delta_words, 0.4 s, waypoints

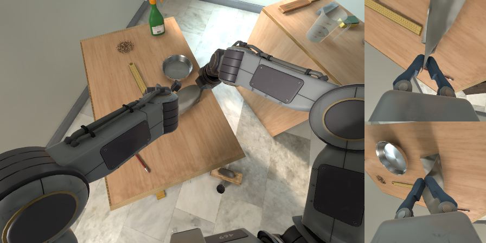R 73 485 339, -20 93 30, 53 36 -77, 1. L -91 485 230, -20 93 30, 53 36 -77, 2. Base. Camera 1503, 0 93 36, 100 0 0

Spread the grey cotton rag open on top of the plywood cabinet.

R right 35 down 63 near 50 tipnear 6 tipright 4 close 1 L right 35 down 64 near 50 tipnear 6 tipright 4 close 2 B500500500
